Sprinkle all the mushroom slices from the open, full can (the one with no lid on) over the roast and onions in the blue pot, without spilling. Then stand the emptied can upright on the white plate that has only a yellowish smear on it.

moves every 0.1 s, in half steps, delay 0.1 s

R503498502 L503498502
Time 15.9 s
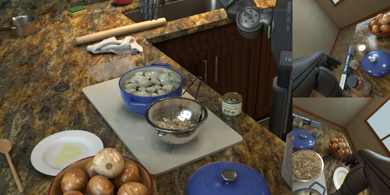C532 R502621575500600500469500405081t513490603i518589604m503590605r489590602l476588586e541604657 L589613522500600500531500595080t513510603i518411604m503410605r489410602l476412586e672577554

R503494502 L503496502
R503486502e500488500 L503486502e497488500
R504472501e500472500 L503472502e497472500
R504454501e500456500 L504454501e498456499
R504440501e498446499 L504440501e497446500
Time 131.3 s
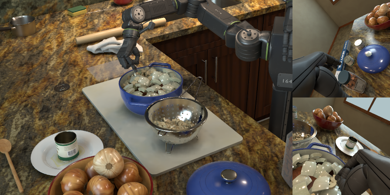C532 R479684599527594478438499421000t518537568i515539604m505537563r492534556l481533550e540650671 L589635522500600500531500595080t513510603i518411604m503410605r489410602l476412586e672599554

hold
hold
hold
hold
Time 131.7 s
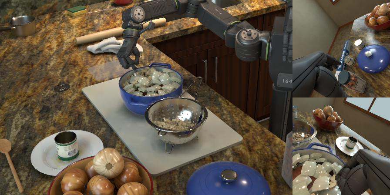C532 R479684599527594478438499421000t518537568i515539604m505537563r492534556l481533550e540650671 L589635522500600500531500595080t513510603i518411604m503410605r489410602l476412586e672599554

hold
hold
hold
hold
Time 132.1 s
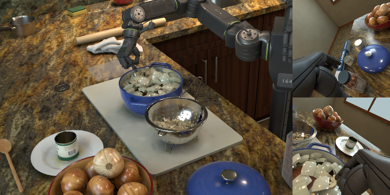C532 R479684599527594478438499421000t518537568i515539604m505537563r492534556l481533550e540650671 L589635522500600500531500595080t513510603i518411604m503410605r489410602l476412586e672599554

hold
hold
hold
hold
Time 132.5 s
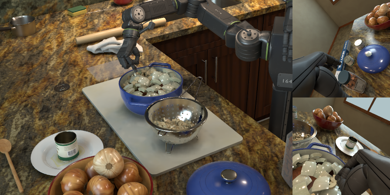C532 R479684599527594478438499421000t518537568i515539604m505537563r492534556l481533550e540650671 L589635522500600500531500595080t513510603i518411604m503410605r489410602l476412586e672599554

hold
hold
hold
hold
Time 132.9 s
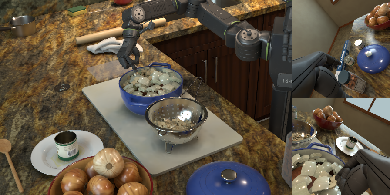C532 R479684599527594478438499421000t518537568i515539604m505537563r492534556l481533550e540650671 L589635522500600500531500595080t513510603i518411604m503410605r489410602l476412586e672599554

hold
hold
hold
hold
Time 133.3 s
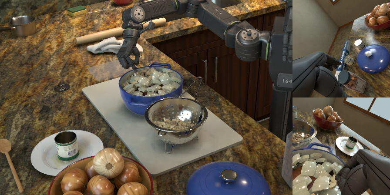C532 R479684599527594478438499421000t518537568i515539604m505537563r492534556l481533550e540650671 L589635522500600500531500595080t513510603i518411604m503410605r489410602l476412586e672599554

hold
hold
hold
hold
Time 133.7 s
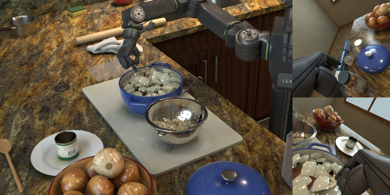C532 R479684599527594478438499421000t518537568i515539604m505537563r492534556l481533550e540650671 L589635522500600500531500595080t513510603i518411604m503410605r489410602l476412586e672599554

hold
hold
hold
hold
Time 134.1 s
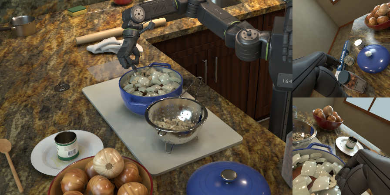C532 R479684599527594478438499421000t518537568i515539604m505537563r492534556l481533550e540650671 L589635522500600500531500595080t513510603i518411604m503410605r489410602l476412586e672599554

hold
hold
hold
hold
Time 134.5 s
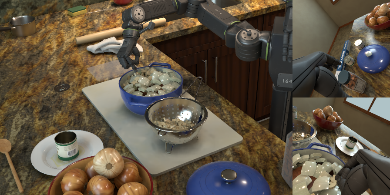C532 R479684599527594478438499421000t518537568i515539604m505537563r492534556l481533550e540650671 L589635522500600500531500595080t513510603i518411604m503410605r489410602l476412586e672599554

hold
hold
hold
hold
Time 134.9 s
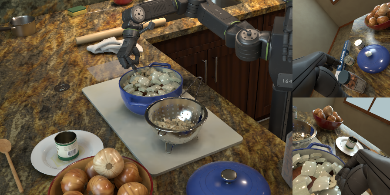C532 R479684599527594478438499421000t518537568i515539604m505537563r492534556l481533550e540650671 L589635522500600500531500595080t513510603i518411604m503410605r489410602l476412586e672599554

hold
hold
hold
hold
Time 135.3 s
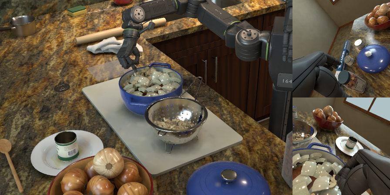C532 R479684599527594478438499421000t518537568i515539604m505537563r492534556l481533550e540650671 L589635522500600500531500595080t513510603i518411604m503410605r489410602l476412586e672599554

hold
hold
hold
hold
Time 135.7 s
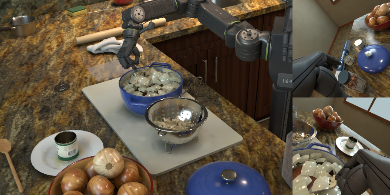C532 R479684599527594478438499421000t518537568i515539604m505537563r492534556l481533550e540650671 L589635522500600500531500595080t513510603i518411604m503410605r489410602l476412586e672599554

R504508501
R506516502
R508526503
R508528503
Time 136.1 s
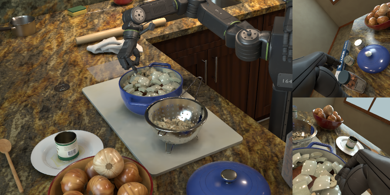C532 R479686599527594478438499421000t518537568i515539604m505537563r492534556l481533550e540650671 L589635522500600500531500595080t513510603i518411604m503410605r489410602l476412586e672599554

R508526503
R505522503
R502514501
R497508500
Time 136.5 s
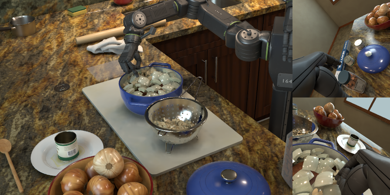C532 R479690600527594478438499421000t518537568i515539604m505537563r492534556l481533550e541652672 L589635522500600500531500595080t513510603i518411604m503410605r489410602l476412586e672599554

R494504498
R488502499
R482504497
R480506498
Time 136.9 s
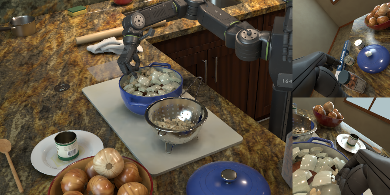C532 R478691599527594478438499421000t518537568i515539604m505537563r492534556l481533550e540652672 L589635522500600500531500595080t513510603i518411604m503410605r489410602l476412586e672599554

R476508496
R475508497
R477508498
R480508498
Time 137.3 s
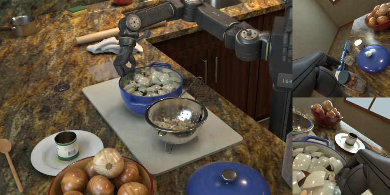C532 R475692599527594478438499421000t518537568i515539604m505537563r492534556l481533550e537653670 L589635522500600500531500595080t513510603i518411604m503410605r489410602l476412586e672599554

R486502500
R496492499
R503478502
R509464504
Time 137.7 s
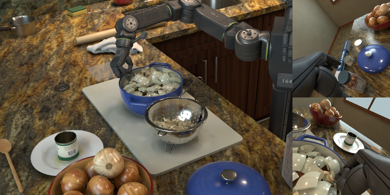C532 R472693599527594478438499421000t518537568i515539604m505537563r492534556l481533550e535654668 L589635522500600500531500595080t513510603i518411604m503410605r489410602l476412586e672599554

R512454504
R514452505
R511462505
R508478503
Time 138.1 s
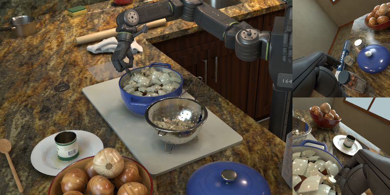C532 R473686599527594478438499421000t518537568i515539604m505537563r492534556l481533550e536652669 L589635522500600500531500595080t513510603i518411604m503410605r489410602l476412586e672599554

hold
hold
hold
hold
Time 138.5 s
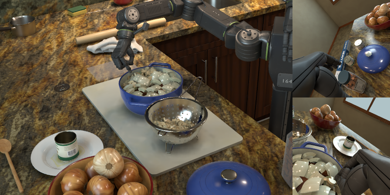C532 R473685599527594478438499421000t518537568i515539604m505537563r492534556l481533550e536652669 L589635522500600500531500595080t513510603i518411604m503410605r489410602l476412586e672599554

hold
hold
hold
hold
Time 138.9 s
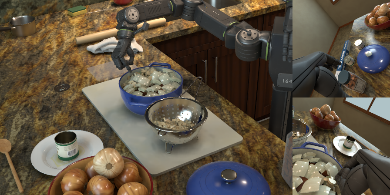C532 R473685599527594478438499421000t518537568i515539604m505537563r492534556l481533550e536652669 L589635522500600500531500595080t513510603i518411604m503410605r489410602l476412586e672599554

hold
hold
hold
hold
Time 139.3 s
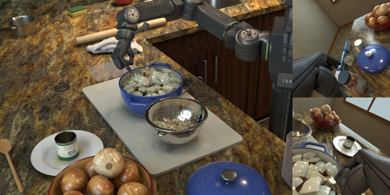C532 R473685599527594478438499421000t518537568i515539604m505537563r492534556l481533550e536652669 L589635522500600500531500595080t513510603i518411604m503410605r489410602l476412586e672599554

hold
hold
R501488506
R499476512
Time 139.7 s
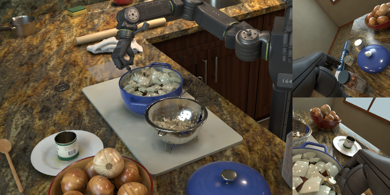C532 R473685599527594478438499421000t518537568i515539604m505537563r492534556l481533550e536652669 L589635522500600500531500595080t513510603i518411604m503410605r489410602l476412586e672599554

R497454522
R495434531e503480495
R494420540
R492412543
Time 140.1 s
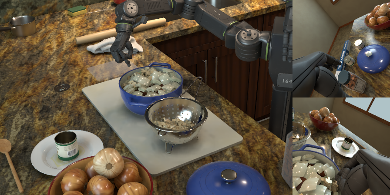C532 R472678603527594478438499421000t518537568i515539604m505537563r492534556l481533550e537651669 L589635522500600500531500595080t513510603i518411604m503410605r489410602l476412586e672599554

R493412541
R494420537
R497438529e496476488
R498456520e498476489
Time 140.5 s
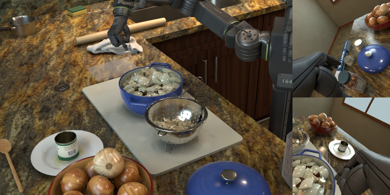C532 R471665609527594478438499421000t518537568i515539604m505537563r492534556l481533550e537647667 L589635522500600500531500595080t513510603i518411604m503410605r489410602l476412586e672599554

R501474513e500482493
Re499488494
hold
hold
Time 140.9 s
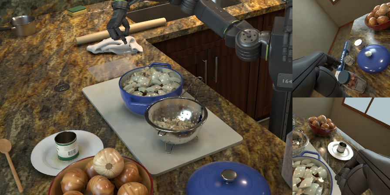C532 R471661611527594478438499421000t518537568i515539604m505537563r492534556l481533550e537644666 L589635522500600500531500595080t513510603i518411604m503410605r489410602l476412586e672599554

R502498501
hold
hold
hold
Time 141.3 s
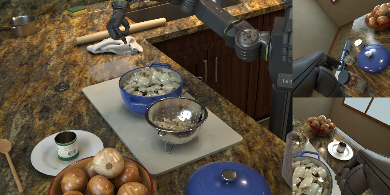C532 R470661611527594478438499421000t518537568i515539604m505537563r492534556l481533550e537643666 L589635522500600500531500595080t513510603i518411604m503410605r489410602l476412586e672599554

hold
hold
Rt500500501i499504501
Rt499499513i498516504m500500510r500499504l500499501
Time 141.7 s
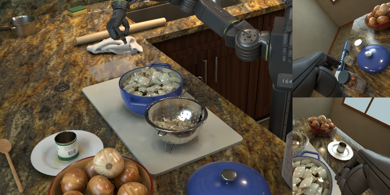C532 R470661611527594478438499421000t518537568i515539604m505537563r492534556l481533550e537643666 L589635522500600500531500595080t513510603i518411604m503410605r489410602l476412586e672599554

Rt497485531i499532504m499511528r499501521l501498512
Rt496462534i503542500m498537539r498523542l499509532
Rt497458521i504533497m499548530r498546541l496537538
Rt498468505i504520496m500535513r499553521l495555521
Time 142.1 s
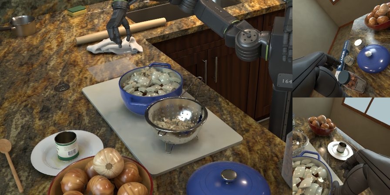C532 R470661611527594478438499421042t514513604i515575608m503559600r490544591l481535576e537643666 L589635522500600500531500595080t513510603i518411604m503410605r489410602l476412586e672599554

Rt499485498m500519501r500529504l497541503
Rm500509499r500515498l499521494
Ri500503499r500507499l500508496
hold
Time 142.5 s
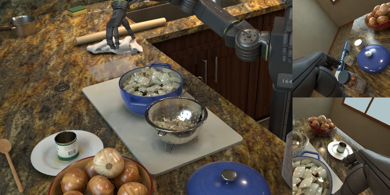C532 R470661611527594478438499421081t513490603i518587605m503588605r490587603l476586587e537643666 L589635522500600500531500595080t513510603i518411604m503410605r489410602l476412586e672599554

Rt500499500
hold
hold
hold
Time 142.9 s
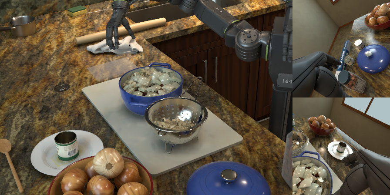C532 R470661611527594478438499421081t513489603i518589604m503590605r490590602l477588586e537643666 L589635522500600500531500595080t513510603i518411604m503410605r489410602l476412586e672599554

hold
hold
hold
hold
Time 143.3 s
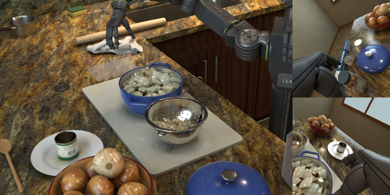C532 R470661611527594478438499421081t513489603i518589604m503590605r490590602l477588586e537643666 L589635522500600500531500595080t513510603i518411604m503410605r489410602l476412586e672599554

hold
hold
hold
hold
